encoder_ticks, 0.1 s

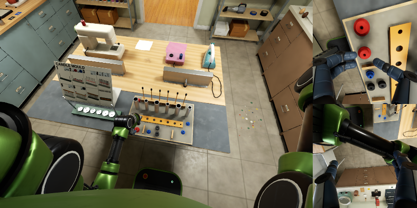R joints 29 79 128 20 115 -14, 234 -343 1587, 0 0 -100, 100 0 0, 126, tips 0 -75 146, 12 74 147, -12 74 147. L joints 2 -19 112 14 -56 156, 402 207 907, -2 1 -100, 95 -31 -2, 33, tips 0 26 130, 12 -24 131, -12 -24 131. Torso joints 779. Base. Head 10 59. Camera 100 11 1769, 51 9 -86, 18 -98 0
2373,2951,3502,2275,3356,1890,126,0,-75,146,12,74,147,-12,74,147,2066,1830,3320,2212,1409,3829,33,0,26,130,12,-24,131,-12,-24,131,779,0,0,2048,2167,2717

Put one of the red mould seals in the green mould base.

2373,2951,3502,2275,3355,1890,126,0,-75,146,12,74,147,-12,74,147,2061,1831,3307,2211,1422,3830,38,0,30,130,12,-28,131,-12,-28,131,779,0,0,2048,2166,2717
